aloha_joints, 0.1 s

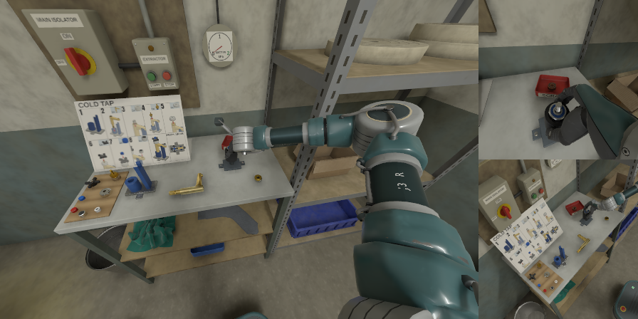R joints 104 45 -118 101 -133 58 -49, 661 -164 82, 35 35 -87, 70 -71 0, 49, tips 16 14 125, 24 77 126, 6 79 125, -10 43 56, -22 42 51. Torso joints 615. Camera 133 -30 524, 71 -23 -67, -31 -95 0
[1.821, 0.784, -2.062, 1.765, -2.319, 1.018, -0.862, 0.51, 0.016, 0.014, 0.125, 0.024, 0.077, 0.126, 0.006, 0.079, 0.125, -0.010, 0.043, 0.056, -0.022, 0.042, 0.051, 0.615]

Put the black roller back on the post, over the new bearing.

[1.819, 0.783, -2.062, 1.764, -2.318, 1.017, -0.861, 0.53, 0.016, 0.013, 0.125, 0.024, 0.079, 0.126, 0.006, 0.081, 0.125, -0.010, 0.043, 0.056, -0.021, 0.042, 0.051, 0.615]
